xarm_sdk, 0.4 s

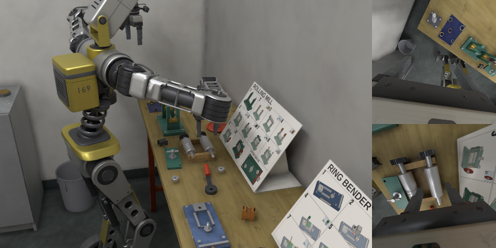R 366 -229 85, 0 0 -100, 94 -35 0, 57. L 339 342 343, 0 0 -100, 0 -100 0, 110. Base. Camera -437 -1276 815, 49 74 -46, 83 -55 1
right.set_servo_cartesian([366.1, -229.2, 85.3, 179.9, 0.2, 69.7])
right.set_gripper_position(439)
left.set_servo_cartesian([338.8, 342.2, 342.5, 179.9, 0.0, 0.1])
left.set_gripper_position(850)
base.move(0.0, 0.0, 0.0)

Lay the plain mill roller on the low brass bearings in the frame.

right.set_servo_cartesian([366.5, -228.9, 78.1, 179.9, 0.1, 69.6])
left.set_servo_cartesian([338.8, 342.3, 342.4, 179.9, 0.0, 0.1])
base.move(-0.2, 0.0, 0.0)
